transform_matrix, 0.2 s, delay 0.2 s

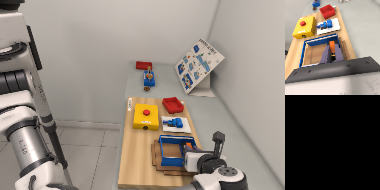R 787 162 87, -31 78 -55, 93 36 -1, 16. Base. Camera 709 -252 546, -24 80 -56, 93 34 9
matrix: -0.190 0.933 -0.306 0.787 0.511 0.360 0.780 0.162 0.838 -0.008 -0.546 0.087; gripper: 0.016
base: 0.000 0.000 0.000

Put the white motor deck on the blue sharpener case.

matrix: -0.191 0.933 -0.305 0.787 0.513 0.359 0.780 0.162 0.837 -0.007 -0.547 0.090; gripper: 0.031
